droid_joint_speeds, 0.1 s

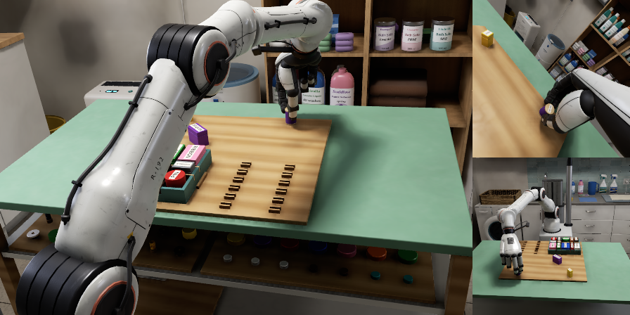R joints 18 46 55 12 60 -66, 841 -145 52, 1 -1 -100, 94 34 1, 24, tips 21 42 177, 34 87 178, 9 87 178, -14 57 94, -30 56 85. Torso joints 412. Base. Camera -332 -343 559, 84 26 -47, 25 -97 -8

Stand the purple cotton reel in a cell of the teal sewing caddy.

[-0.01, -0.06, -0.10, -0.10, 0.20, 0.00, 0.85, -0.002, 0.014, 0.001, -0.004, 0.014, 0.001, 0.000, 0.000, 0.000, 0.000, 0.000, 0.000, 0.000, 0.000, 0.000, 0.000, 0.000, 0.000, 0.00]
